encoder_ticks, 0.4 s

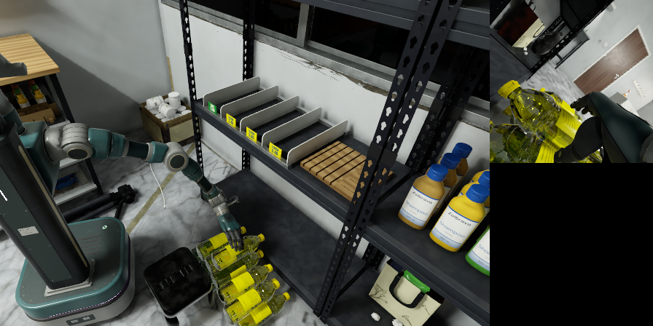R joints 17 65 -118 40 -74 62 -40, -91 -670 202, -51 2 -86, -82 -30 48, 88, tips 15 -5 124, 21 97 127, 4 99 125, -13 98 121, -28 99 105. Torso joints 257. Base. Camera -889 -469 1360, 74 -22 -64, -27 -96 1
2247,2786,700,2506,1211,2757,1591,88,15,-5,124,21,97,127,4,99,125,-13,98,121,-28,99,105,257,0,0,2048

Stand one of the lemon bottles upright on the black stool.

2166,2705,727,2375,1269,2745,1544,78,15,3,124,21,94,125,4,91,125,-13,91,121,-28,92,108,257,0,0,2048
